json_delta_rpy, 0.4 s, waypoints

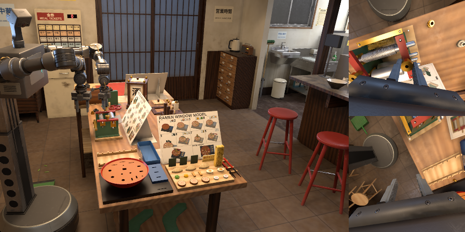R 430 -120 282, -1 1 -100, 100 0 -1, 49. L 509 196 185, 0 1 -100, 25 97 1, 29. Base. Camera 886 -1792 941, 7 92 -38, 100 -5 4

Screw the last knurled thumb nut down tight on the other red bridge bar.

{"right": {"position": {"x": -0.1, "y": -0.3, "z": 0.0}}, "left": {"position": {"x": 0.3, "y": 0.0, "z": -4.5}, "rotation": {"roll": 0.0, "pitch": -0.1, "yaw": 0.0}, "grip": 0.00}, "base": {"forward": -0.1, "left": 0.0, "turn_left": 0.0}}
